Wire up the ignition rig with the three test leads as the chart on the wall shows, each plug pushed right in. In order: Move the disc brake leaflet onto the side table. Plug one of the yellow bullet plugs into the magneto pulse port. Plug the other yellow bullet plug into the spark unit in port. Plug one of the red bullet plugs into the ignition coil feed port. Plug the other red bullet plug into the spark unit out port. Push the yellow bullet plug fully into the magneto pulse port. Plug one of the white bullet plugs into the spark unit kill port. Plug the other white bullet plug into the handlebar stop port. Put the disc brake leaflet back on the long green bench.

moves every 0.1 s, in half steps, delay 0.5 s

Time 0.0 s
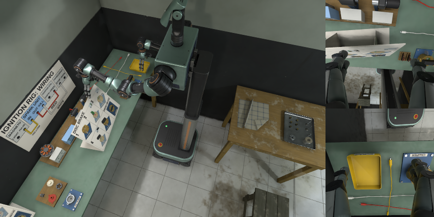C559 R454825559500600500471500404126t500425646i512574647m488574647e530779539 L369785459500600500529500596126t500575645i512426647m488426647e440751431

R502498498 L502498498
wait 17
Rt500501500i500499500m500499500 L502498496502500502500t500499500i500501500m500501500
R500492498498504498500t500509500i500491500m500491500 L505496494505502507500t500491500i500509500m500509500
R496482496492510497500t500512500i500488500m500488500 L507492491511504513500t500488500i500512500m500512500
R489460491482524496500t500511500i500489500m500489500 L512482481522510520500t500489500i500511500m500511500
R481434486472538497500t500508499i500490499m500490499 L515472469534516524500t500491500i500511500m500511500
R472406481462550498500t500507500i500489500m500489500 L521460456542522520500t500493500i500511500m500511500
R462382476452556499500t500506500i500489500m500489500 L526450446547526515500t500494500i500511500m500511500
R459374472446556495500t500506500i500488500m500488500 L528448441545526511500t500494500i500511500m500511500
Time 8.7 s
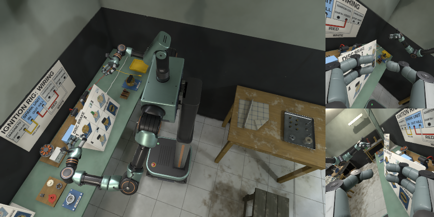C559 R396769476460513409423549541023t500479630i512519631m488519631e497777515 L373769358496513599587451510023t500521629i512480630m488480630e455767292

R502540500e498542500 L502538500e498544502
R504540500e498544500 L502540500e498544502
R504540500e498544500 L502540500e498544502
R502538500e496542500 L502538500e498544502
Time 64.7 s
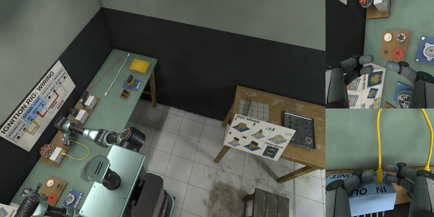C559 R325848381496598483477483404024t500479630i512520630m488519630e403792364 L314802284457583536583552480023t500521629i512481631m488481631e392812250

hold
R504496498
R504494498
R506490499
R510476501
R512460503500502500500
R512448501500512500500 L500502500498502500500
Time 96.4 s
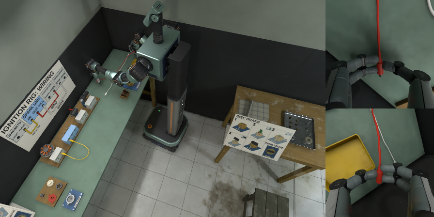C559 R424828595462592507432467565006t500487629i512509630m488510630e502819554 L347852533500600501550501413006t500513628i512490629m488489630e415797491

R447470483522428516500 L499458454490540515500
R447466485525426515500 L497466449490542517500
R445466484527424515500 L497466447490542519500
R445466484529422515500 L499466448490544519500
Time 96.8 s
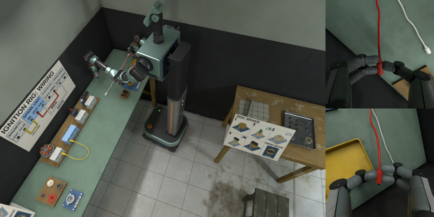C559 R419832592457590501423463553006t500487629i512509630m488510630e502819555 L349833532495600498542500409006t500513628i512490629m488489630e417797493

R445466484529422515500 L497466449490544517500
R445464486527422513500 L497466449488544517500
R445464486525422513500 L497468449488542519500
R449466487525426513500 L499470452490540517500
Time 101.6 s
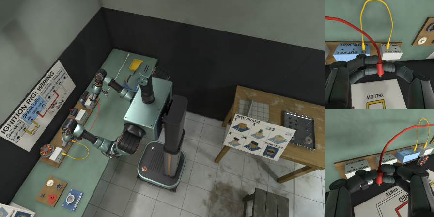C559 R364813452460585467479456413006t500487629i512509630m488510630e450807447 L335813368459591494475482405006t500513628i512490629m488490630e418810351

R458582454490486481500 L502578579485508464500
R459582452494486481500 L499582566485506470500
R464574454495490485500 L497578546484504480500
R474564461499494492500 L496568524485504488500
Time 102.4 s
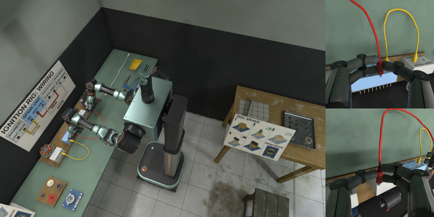C559 R352839438483586452482450416006t500487629i512509630m488510630e439798448 L335838389489597477461474412006t500513628i512490629m488490630e413799371

R500502498502500500500
R502498500
hold
hold
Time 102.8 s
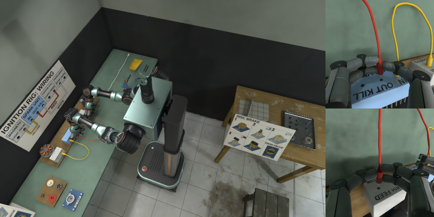C559 R349847433485586452482450416006t500487629i512509630m488510630e436796447 L334848390490595470459469414006t500513628i512490629m488490630e411798371

hold
R498498502 L496496502500498500500
R492496503500500502500 L490496503
R487496505 L488496503
R489496505 L488496503
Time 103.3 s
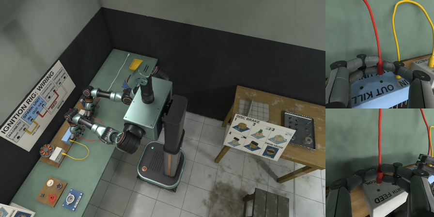C559 R348848433485587452482450415006t500487629i512509630m488510630e436795447 L334848390490595471459469414006t500513628i512490629m488490630e411798371

R491498505 L490496503
R492496503 L492496503
R490496503 L492496503
R487496505 L487496505
R485496507 L483496506
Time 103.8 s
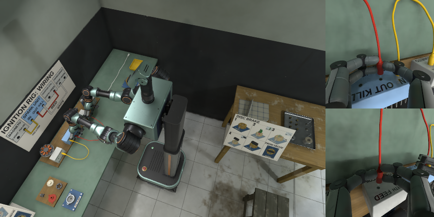C559 R346848434485587452482450415006t500487629i512509630m488510630e434793448 L331848390490595470460469414006t500513628i512490629m488490630e408795371

R481496508 L481496506
R479496508 L479496508
R475496510 L475496508
R477496508 L477496508
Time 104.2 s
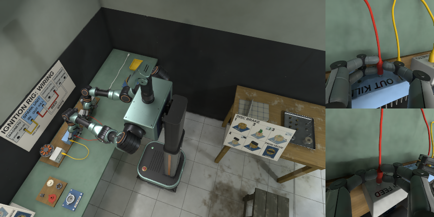C559 R344848435485587452482450415006t500487629i512509630m488510630e431790450 L329848391491595470460469414006t500513628i512490629m488489630e405793371

R477494510 L477494508
R479494508 L479496506
R483496506 L481496504
R490496503 L490496503
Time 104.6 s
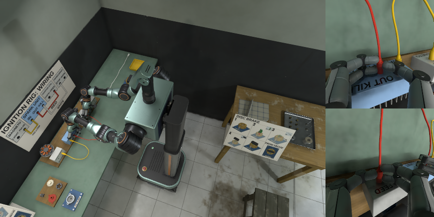C559 R343848435486586452482450415006t500487629i512509630m488510630e428786452 L328848392491595470460469414006t500513628i512490629m488489630e402789372

R498496502 L498498500
R504496498 L504498498
R508496499 L508498497
R508496499 L508498497
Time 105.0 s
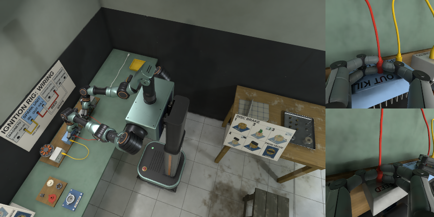C559 R342848435486587452482450415006t500487629i512509630m488510630e427785452 L327848392491595470460469414006t500512628i512490630m488489630e401789372

hold
hold
Rm500490495 Lt500490495i500509496
Rt500506496i500496498m500494497 Lt500494496i500505497m500505497
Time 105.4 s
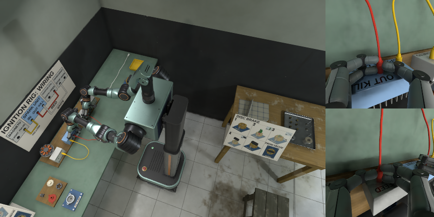C559 R343848435485586452482450415006t500487629i512509630m488510630e430789451 L328848392490595471460469414005t500512628i512490630m488489630e404792372

R504498498t500498499i500504499m500503499 L506498499t500502500i500496500m500497500
Rt500492502i500509501m500508500 Lt500508501i500491501m500492501
Rt500492502i500510501m500509500 Lt500508501i500490501m500491500
Rt500493501m500508501 Lt500508501
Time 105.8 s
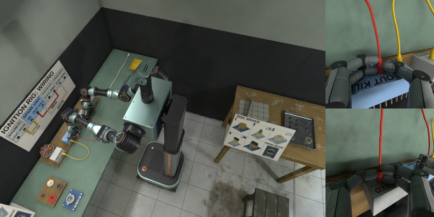C559 R343847435485587452482450415006t500488629i512509630m488510630e431790450 L328848392490595471460469414005t500512628i512490630m488489630e405793372

Rt500497499m500504500 Lt500503500i500497500
Ri500501500m500501500 Lm500499500
Rt500501500
hold
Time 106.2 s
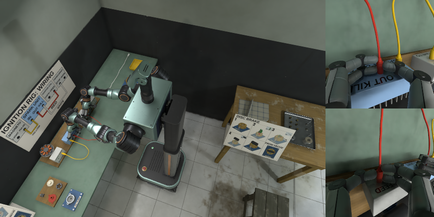C559 R343848435485587452482450415014t500483629i512514630m488514630e431790450 L328848391490595470460469414014t500516629i512485630m488485631e405793372

hold
hold
R506496499
R508492501 L506492501
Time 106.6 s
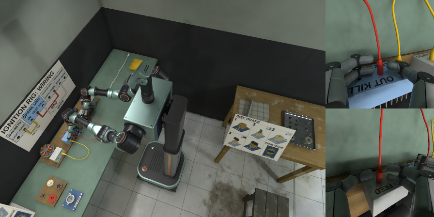C559 R343848435485587452482450415024t500479629i512520631m488520630e431790450 L328848391490595471460469414024t500521629i512481631m488480630e405793372

R510486503 L508486501
R513472511 L512470505
R518460520500502500500 L512456505
R522452524498508500500 L507452491504500498500
R525452527498514500500 L499460470508500497500
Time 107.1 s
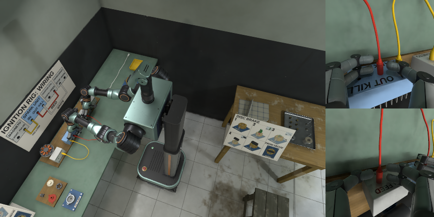C559 R343847435485587452482450415023t500480630i512520631m488520630e431790450 L328848391490595471460469414024t500521629i512481631m488480630e405793372

R528458525498520500500 L486476438515500495500
R528466521498526500500 L476490415519500494500
R528470523496530500500 L470498398521500492500
R530470523496532500500 L468498394523500492500
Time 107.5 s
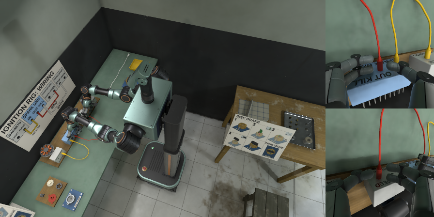C559 R346841438484587452481450415023t500480630i512520631m488520630e434794450 L330841392490595471460470414024t500521629i512481631m488480630e407794372

R530470523496532500500 L470498400523500492500
R528472521496530500500 L473498411521500494500
R522478518498522500500 L479498432515500495500
R515486512498514500500 L488498455510500497500
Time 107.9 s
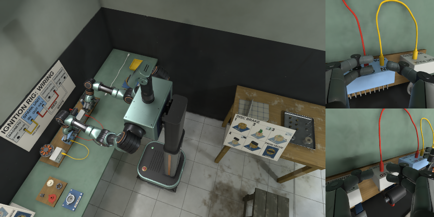C559 R351832444475585455466448422023t500480630i512520631m488520630e441801450 L326837377495598483459483411024t500521629i512481631m488480630e402797359

L496498478
hold
hold
hold
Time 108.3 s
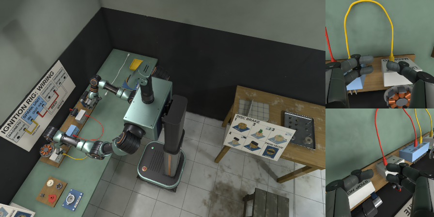C559 R356827448466584458451447431023t500480630i512520631m488520630e448805449 L320838360499600496458496409024t500521629i512481631m488480630e396795341

hold
L502498500
L500504500
L498512502
